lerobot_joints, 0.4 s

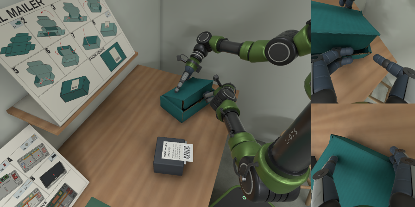R joints -6 35 43 58 -93 53, 648 -17 88, 13 41 -90, 53 -80 -28, 126, tips 0 -72 145, 12 70 147, -12 72 146. L joints -35 -4 87 63 -30 61, 517 -113 83, 71 -30 -64, -17 -95 26, 42, tips 0 30 130, 12 -28 131, -12 -29 130. Torso joints 667. Camera 62 541 740, 59 -41 -70, -58 -82 -1
{"right_j1.pos": -5.6, "right_j2.pos": 35.4, "right_j3.pos": 43.2, "right_j4.pos": 57.9, "right_j5.pos": -93.0, "right_j6.pos": 52.6, "right_grip.pos": 100, "right_thumb_x.pos": 0.0, "right_thumb_y.pos": -72.1, "right_thumb_z.pos": 145.5, "right_index_x.pos": 11.5, "right_index_y.pos": 69.7, "right_index_z.pos": 147.1, "right_middle_x.pos": -11.5, "right_middle_y.pos": 71.7, "right_middle_z.pos": 146.0, "left_j1.pos": -34.5, "left_j2.pos": -3.6, "left_j3.pos": 87.4, "left_j4.pos": 62.6, "left_j5.pos": -30.3, "left_j6.pos": 61.1, "left_grip.pos": 33, "left_thumb_x.pos": 0.0, "left_thumb_y.pos": 30.5, "left_thumb_z.pos": 129.7, "left_index_x.pos": 11.5, "left_index_y.pos": -28.4, "left_index_z.pos": 130.9, "left_middle_x.pos": -11.5, "left_middle_y.pos": -29.1, "left_middle_z.pos": 130.4, "t1.pos": 667.3}

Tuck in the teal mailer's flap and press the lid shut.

{"right_j1.pos": -6.9, "right_j2.pos": 33.3, "right_j3.pos": 47.2, "right_j4.pos": 55.5, "right_j5.pos": -90.8, "right_j6.pos": 55.5, "right_grip.pos": 89, "right_thumb_x.pos": 0.0, "right_thumb_y.pos": -70.2, "right_thumb_z.pos": 146.0, "right_index_x.pos": 11.5, "right_index_y.pos": 68.7, "right_index_z.pos": 147.1, "right_middle_x.pos": -11.5, "right_middle_y.pos": 69.4, "right_middle_z.pos": 146.9, "left_j1.pos": -33.5, "left_j2.pos": -2.5, "left_j3.pos": 86.9, "left_j4.pos": 60.5, "left_j5.pos": -33.5, "left_j6.pos": 67.0, "left_grip.pos": 34, "left_thumb_x.pos": 0.0, "left_thumb_y.pos": 31.1, "left_thumb_z.pos": 129.7, "left_index_x.pos": 11.5, "left_index_y.pos": -32.5, "left_index_z.pos": 132.4, "left_middle_x.pos": -11.5, "left_middle_y.pos": -29.6, "left_middle_z.pos": 130.3, "t1.pos": 667.2}
